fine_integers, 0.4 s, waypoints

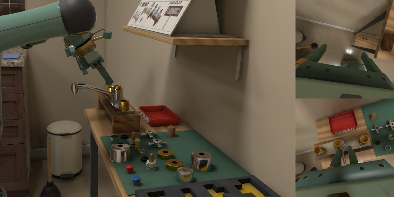R 516 -70 149, 57 -1 -82, -2 -100 0, 22. L 473 309 120, 34 0 -94, 0 -100 0, 110. Base. Camera 298 -1183 385, 30 92 -25, 95 -30 4
51578,-6954,14912,29916,-325,9404,2175,47331,30858,11956,30919,-51,5444,11000,0,0,0

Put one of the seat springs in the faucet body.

51777,2199,13384,29992,-65,9454,26,47326,30837,11967,30909,-56,5450,11000,-1,20,1
